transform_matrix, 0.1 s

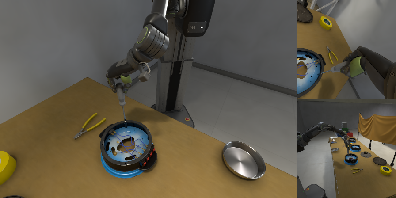R 483 -450 263, -14 2 -99, -41 -91 4, 18, tips 18 32 113, 25 65 113, 9 66 114, -12 41 61, -26 46 51. Camera 909 -435 579, -73 16 -66, 20 98 2
matrix: 0.903 -0.405 -0.143 0.483 -0.407 -0.913 0.018 -0.450 -0.137 0.042 -0.990 0.263; gripper: 0.018; thumb: 0.018 0.032 0.113; index: 0.025 0.065 0.113; middle: 0.009 0.066 0.114; ring: -0.012 0.041 0.061; little: -0.026 0.046 0.051

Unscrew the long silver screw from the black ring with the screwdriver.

matrix: 0.861 -0.489 -0.141 0.481 -0.490 -0.871 0.032 -0.450 -0.138 0.042 -0.990 0.263; gripper: 0.003; thumb: 0.023 0.070 0.092; index: 0.023 0.046 0.107; middle: 0.006 0.047 0.106; little: -0.026 0.046 0.050
